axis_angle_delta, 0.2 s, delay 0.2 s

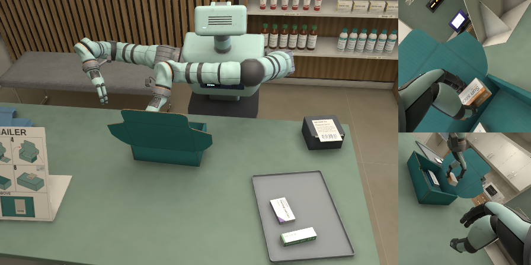R 357 -435 131, 22 13 -97, 84 48 25, 35, tips 13 15 104, 18 63 105, 4 63 105. L 494 -210 122, 17 -3 -98, -96 23 -18, 29, tips 13 -17 104, 18 -58 105, 4 -59 105. Base. Camera 1428 128 967, -73 -14 -67, -15 99 -4

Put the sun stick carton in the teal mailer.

right position: 0.0 0.1 0.1; gripper: 3.5; thumb: 0.0 0.0 0.0; middle: 0.0 0.1 0.0
left position: 0.3 -1.0 -0.5; rotation: -0.53 -0.42 -0.73 1.2; gripper: 1.4; thumb: 0.1 -1.7 -0.4; index: -0.1 1.0 -0.3; middle: 0.0 0.6 -0.2
base: 0.0 0.0 0.0
